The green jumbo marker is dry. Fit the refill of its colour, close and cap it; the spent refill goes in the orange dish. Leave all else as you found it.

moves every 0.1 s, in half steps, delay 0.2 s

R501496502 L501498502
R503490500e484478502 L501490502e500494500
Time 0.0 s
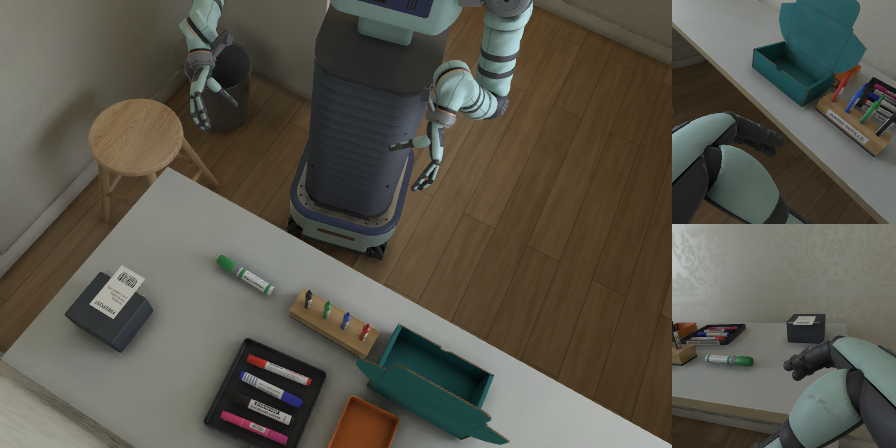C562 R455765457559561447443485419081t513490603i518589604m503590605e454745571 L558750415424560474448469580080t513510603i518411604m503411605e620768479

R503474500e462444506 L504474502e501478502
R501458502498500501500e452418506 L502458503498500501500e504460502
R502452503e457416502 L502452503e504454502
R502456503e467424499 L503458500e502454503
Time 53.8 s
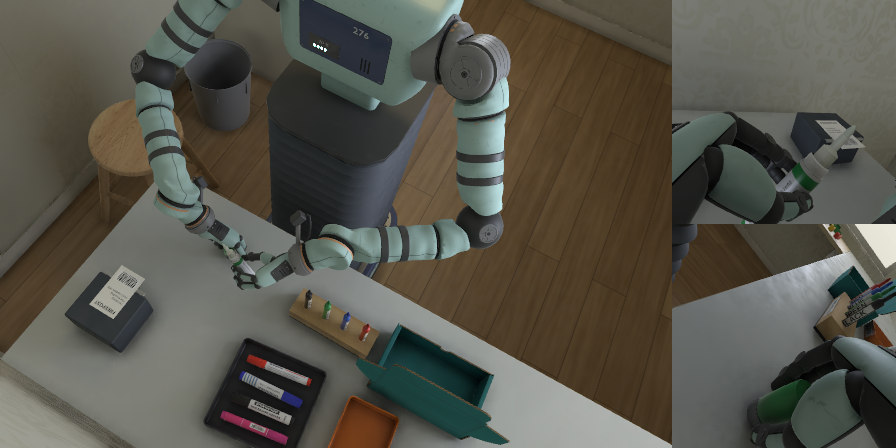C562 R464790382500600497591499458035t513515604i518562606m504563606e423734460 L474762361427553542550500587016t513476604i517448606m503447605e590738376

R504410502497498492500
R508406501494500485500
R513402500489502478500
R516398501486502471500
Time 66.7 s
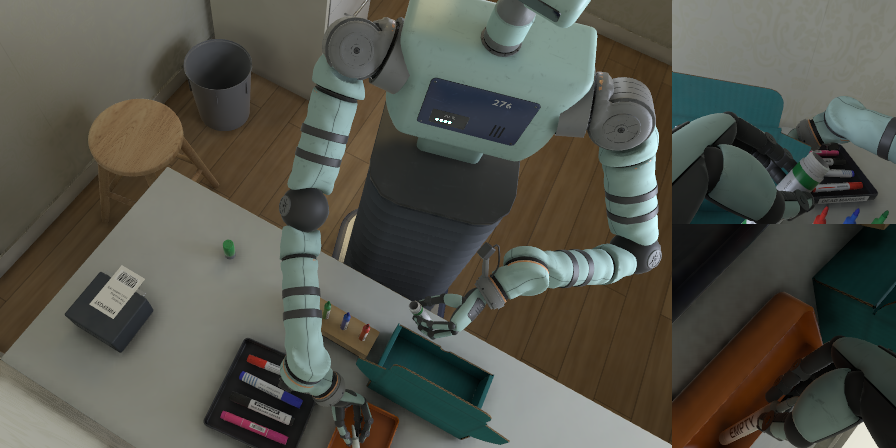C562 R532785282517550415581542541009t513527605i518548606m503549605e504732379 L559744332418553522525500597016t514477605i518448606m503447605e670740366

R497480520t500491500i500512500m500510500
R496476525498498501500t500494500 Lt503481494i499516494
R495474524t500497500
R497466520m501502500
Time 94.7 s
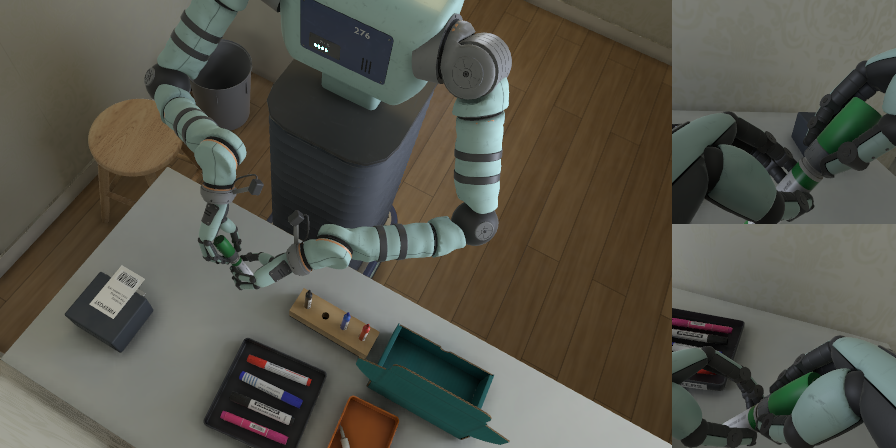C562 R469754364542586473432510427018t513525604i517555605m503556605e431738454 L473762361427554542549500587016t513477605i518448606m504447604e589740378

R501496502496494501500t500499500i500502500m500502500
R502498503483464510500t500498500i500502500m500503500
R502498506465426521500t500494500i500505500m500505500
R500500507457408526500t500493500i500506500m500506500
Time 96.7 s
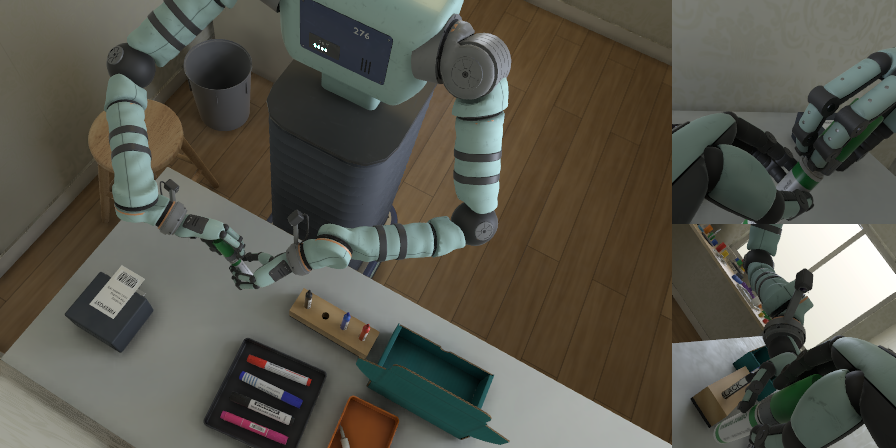C562 R468755365543587476588453488035t513516604i518563605m503564605e418719447 L473762361427554542549500587016t513476605i519448606m504447605e589740378

R500498500455406530500
R500498500457406532500
R499496498457406532500
R499494498455408530500
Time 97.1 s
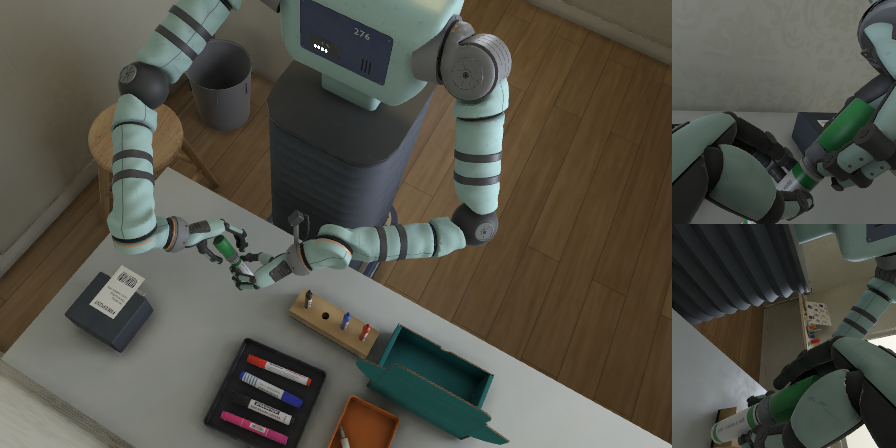C562 R468755365542587476576481563035t513516604i518563605m503564605e428712430 L473762361427554542549500587016t513476605i519448606m504447605e589740378

R497496500469436523500
R498496501488474511500
hold
hold
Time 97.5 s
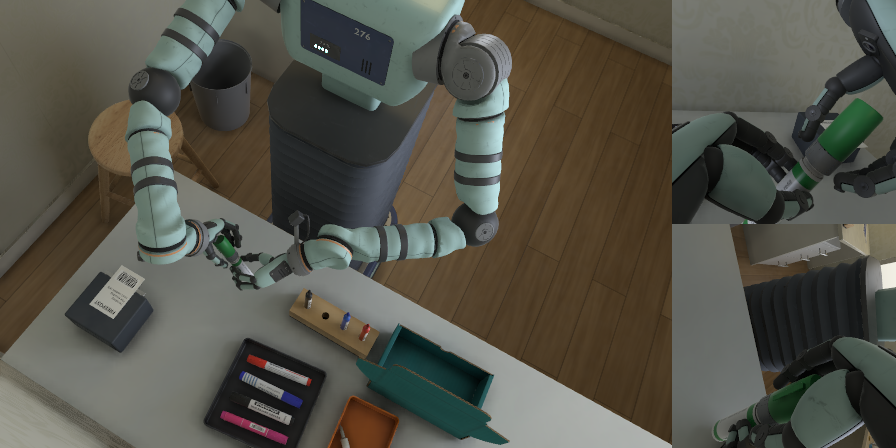C562 R468755364541588475524515596035t513516604i518563605m503564605e434707422 L473762361427554542549500587016t513476605i519448606m504447605e589740378

R501496504498500497500t500501500m500499500
R505496506497498492500t500505500i500494500m500495500
Ri500491500
R501496504i500496500m500495500
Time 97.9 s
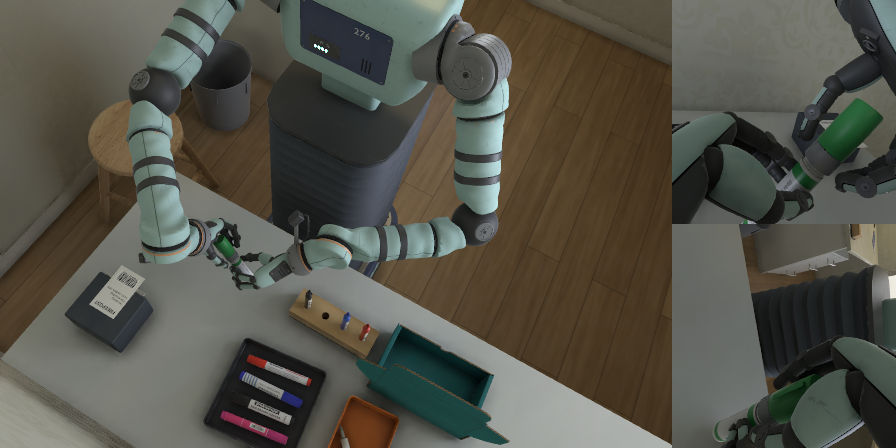C562 R468755364541588475522517596035t513516604i518563605m503564605e434707423 L473762361427554542549500587016t513476605i519448606m504447605e589740378

Rt500504500i500496500m500495500
R500496503502506499500i500497500m500495500
R501496502516534491500t500501500
R501498502530562480500t500503499i500499499m500500499
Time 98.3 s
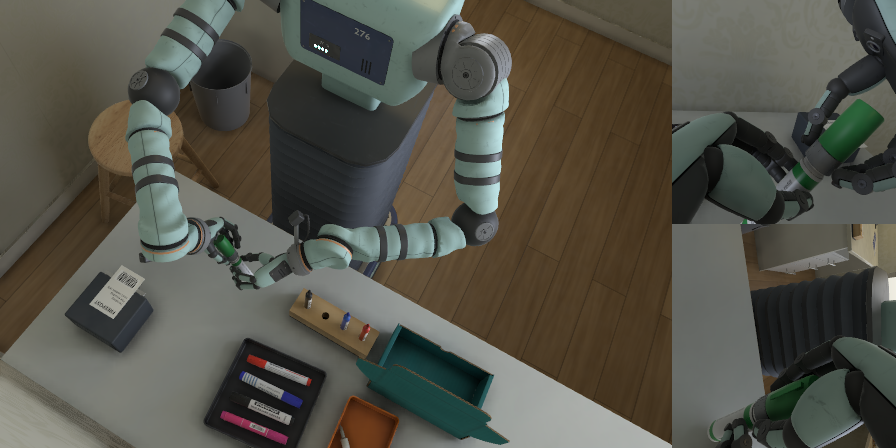C562 R468755364544586475521517596024t513520604i518557605m503558605e434707423 L473762361427554542549500587016t513476605i519448606m504447605e589740378

R501498502538574477500t501511497i500495498m500499498
R502496503538576477500t502517495i500492497m500496498
R502496503538576477500t502515496
R501496502538576477500i499491498m500494499
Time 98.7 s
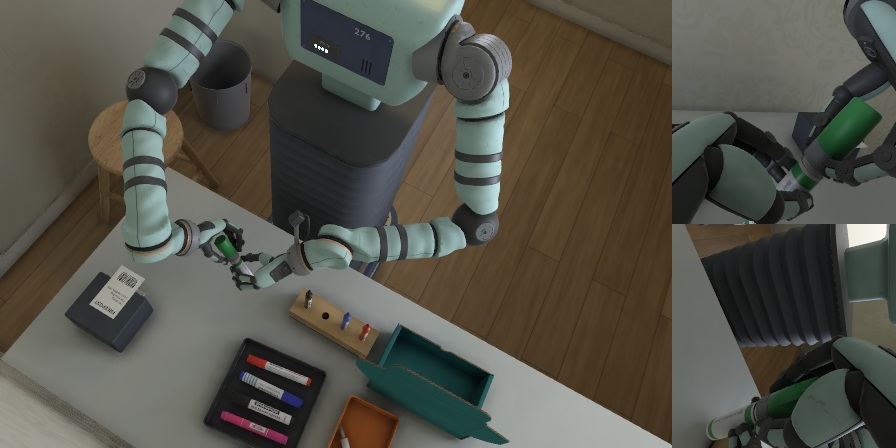C562 R468755364543587475558495581020t513522604i518554605m503555605e432710426 L473763361427554542549500587016t513476605i519448606m504447605e589740378

R501496502537576475500t502514496i499490497
R501496502537576475500m501494498
R501496502538576477500t501515496m501494498e469528565
R501496502538576477500
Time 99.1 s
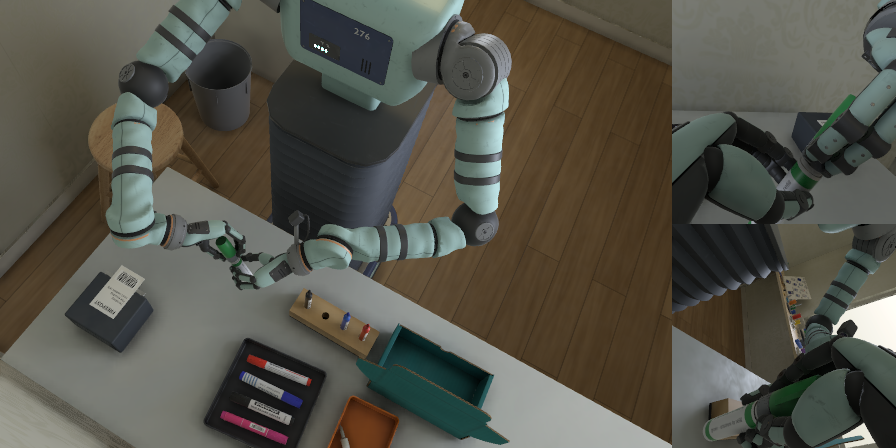C562 R469754364543587475588465530017t513524604i518554605m503554605e425717437 L473762361427554542549500587016t514476605i519448606m504447605e589740378

R501498502536576478500
R501498502535576477500
R500498500537578475500e464480546 Lt501481494i498515495m501505498
R500498500538576477500
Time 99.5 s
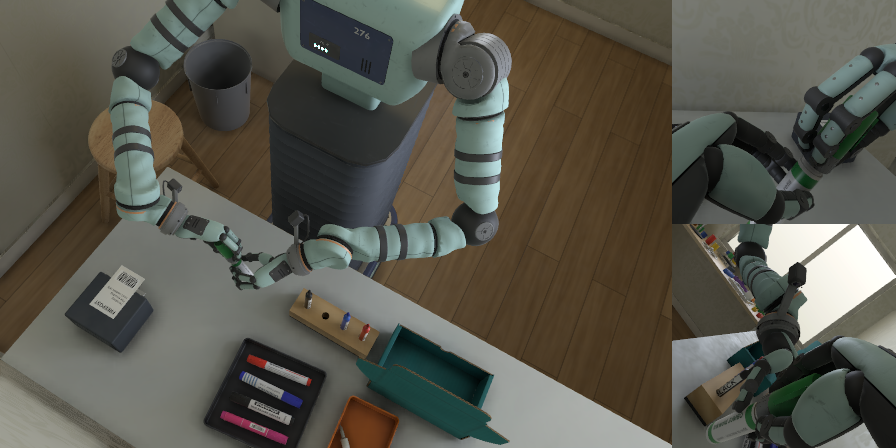C562 R469755364543587475580451466017t513524604i518554605m504554605e418722451 L473762361427554542549500587016t514476605i519448606m503447605e589740378

R502498499530562480500
R503496500523548483500e478452494
R504494502520542487500
R504496502522546486500
